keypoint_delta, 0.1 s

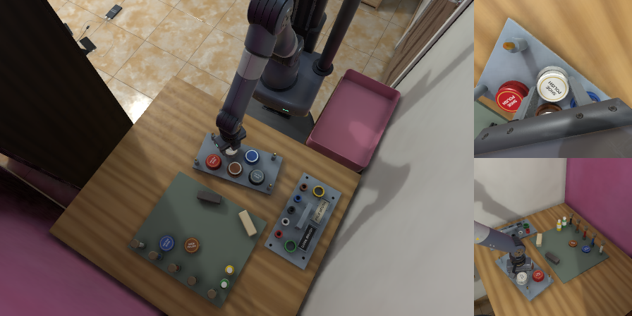R -15 1070 433, 0 100 -1, 82 0 57, 55. Base. Camera 1116, 1 94 34, 100 -1 0

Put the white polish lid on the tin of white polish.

R500500500492501495508501506 B500500500
